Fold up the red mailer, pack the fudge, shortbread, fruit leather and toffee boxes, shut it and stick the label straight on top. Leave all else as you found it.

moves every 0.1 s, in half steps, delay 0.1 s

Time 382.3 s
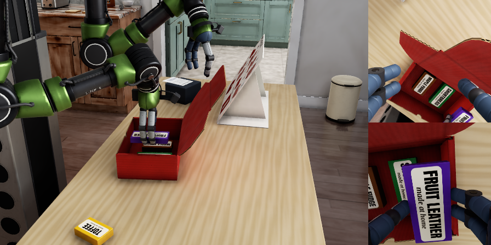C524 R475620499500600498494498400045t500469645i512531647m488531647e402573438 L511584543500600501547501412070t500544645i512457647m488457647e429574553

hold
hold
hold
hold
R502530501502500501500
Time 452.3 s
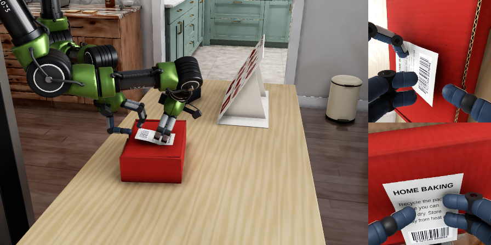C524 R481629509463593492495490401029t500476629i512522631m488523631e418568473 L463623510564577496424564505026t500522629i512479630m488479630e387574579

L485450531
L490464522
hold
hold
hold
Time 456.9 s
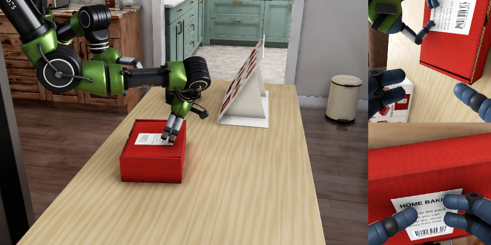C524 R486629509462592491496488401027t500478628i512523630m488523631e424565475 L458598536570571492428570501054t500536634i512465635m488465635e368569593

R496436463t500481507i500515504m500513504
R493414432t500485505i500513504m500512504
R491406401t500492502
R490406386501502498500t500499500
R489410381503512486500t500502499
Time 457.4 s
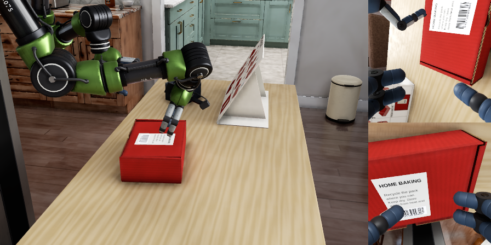C524 R486616498463592491495488401055t500462634i512535635m488534635e421567471 L459598536569571491428570501054t500536634i512465635m488465635e368569593

R489418388506520477500t500501500
R490442420506518479500t500501500
R493466455503512486500
hold
hold
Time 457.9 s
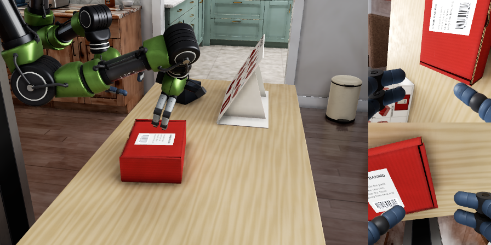C524 R485604481473596497485493401054t500464634i512535635m488535635e414570465 L459598536569571492428570501054t500536634i512465635m488465635e368569593

hold
hold
hold
hold
L496498501
L496500501
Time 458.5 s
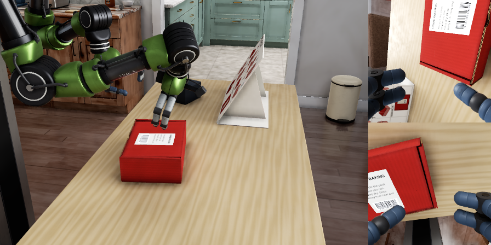C524 R485603481473596497484493402054t500464634i512535635m488535635e414570465 L459598536569571492428570501054t500536634i512465635m488465635e368569593

hold
L496500499
hold
hold
hold
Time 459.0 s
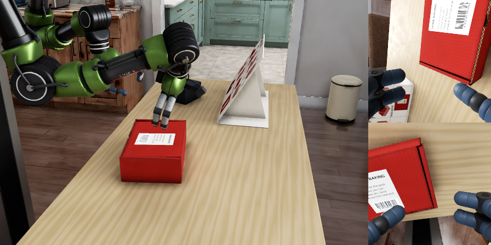C524 R485603481473596497484492402054t500464634i512535635m488535635e414570465 L458598536569571492428570501054t500536634i512465635m488465635e368569593

hold
hold
hold
hold
hold
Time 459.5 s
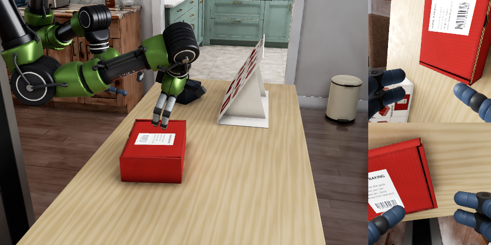C524 R485603481473596497484492402054t500464634i512535635m488535635e414570465 L458598536569571492428570501054t500536634i512465635m488465635e368569593

done
